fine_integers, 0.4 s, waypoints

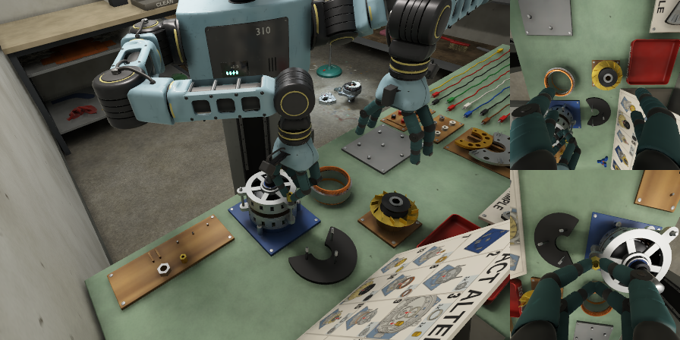R 431 48 128, 0 0 -100, -75 -66 0, 6, tips 18 -10 129, 19 12 130, -19 4 128, -19 -5 128. L 423 241 220, 0 0 -100, 87 49 0, 110, tips 19 63 131, 19 -63 131, -19 -63 131, -19 63 132. Base. Camera 917 -51 611, -76 3 -65, 11 99 -9
43097,4839,12836,-28588,12945,51,568,1833,-981,12937,1857,1207,13042,-1857,433,12763,-1857,-481,12769,42338,24125,22012,15820,27142,9,10986,1909,6322,13141,1857,-6284,13132,-1857,-6274,13140,-1857,6251,13162,0,0,0

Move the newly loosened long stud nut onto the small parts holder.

43016,3170,17475,-29225,11483,72,0,1845,1915,11037,1857,-3188,9244,-1857,-3160,9565,-1857,3115,9570,42309,24118,22038,15818,27138,7,11054,1901,6378,13126,1857,-6361,13135,-1857,-6350,13143,-1857,6325,13166,8,-14,-2
